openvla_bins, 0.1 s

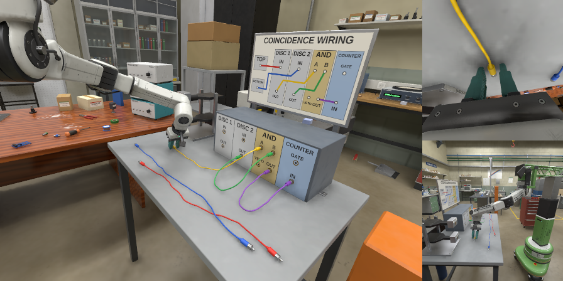R -187 24 1057, -31 60 73, -86 16 -49, 28. Base. Camera 457, 5 -92 -39

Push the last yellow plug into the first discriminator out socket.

128 128 128 128 128 128 1 128 128 128
